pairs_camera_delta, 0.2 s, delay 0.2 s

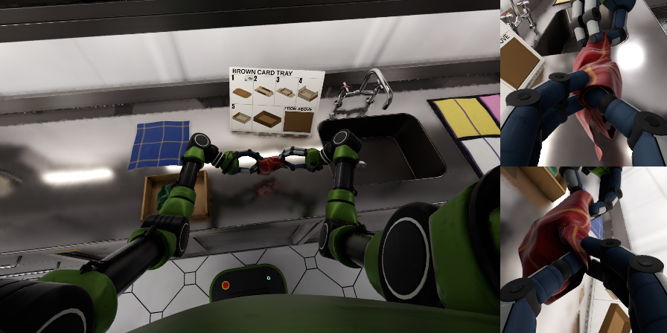R 128 -30 881, -95 -4 31, -14 -84 -52, 0, tips 0 -7 146, 12 6 148, -12 7 147. L 32 -24 882, 92 -9 39, 18 97 -19, 0, tips 0 8 146, 12 -4 148, -12 -4 147. Base. Camera 928, 0 -48 -88

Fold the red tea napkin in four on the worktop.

R: position x=-13 y=+3 z=+2 rotation rx=-6.5 ry=-5.7 rz=+4.9 thumb thumb_x=+0 thumb_y=+10 thumb_z=-4 index index_x=+0 index_y=-10 index_z=-4 middle middle_x=+0 middle_y=-9 middle_z=-4 | L: position x=-17 y=+2 z=+2 rotation rx=-1.6 ry=+1.0 rz=-1.5 grip=+1 thumb thumb_x=+0 thumb_y=-10 thumb_z=-4 index index_x=+0 index_y=+10 index_z=-4 middle middle_x=+0 middle_y=+7 middle_z=-3 | base forward=+0 left=+0 turn_left=+0.0
